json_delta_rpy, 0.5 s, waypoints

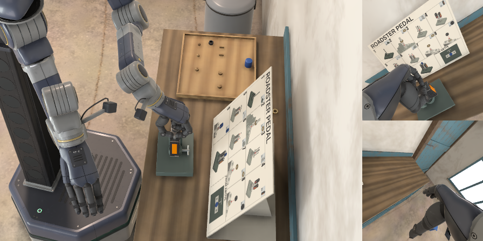R 341 -501 312, 0 0 -100, 57 -82 0, 96, tips 15 -12 123, 21 106 124, 4 106 125, -13 107 122, -28 104 102. L 460 -179 135, 3 -12 -99, -98 -21 -1, 0, tips 19 -35 105, 19 -55 107, 7 -45 62, -10 -43 56, -22 -42 51. Base. Camera 716 -1166 1524, -14 60 -79, 97 25 1

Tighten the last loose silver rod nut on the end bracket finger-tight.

{"right": {"position": {"x": -0.2, "y": 0.3, "z": 0.3}}, "left": {"position": {"x": 0.0, "y": 0.0, "z": -0.2}, "rotation": {"roll": 0.0, "pitch": -0.1, "yaw": -0.1}, "grip": 0.07, "thumb": {"thumb_x": -1.1, "thumb_y": 4.0, "thumb_z": 1.1}, "index": {"index_x": -1.6, "index_y": -6.9, "index_z": 0.9}, "middle": {"middle_x": 0.0, "middle_y": 1.0, "middle_z": 10.5}, "ring": {"ring_x": 0.0, "ring_y": 1.7, "ring_z": 7.1}, "little": {"little_x": 1.0, "little_y": 2.0, "little_z": 6.6}}}
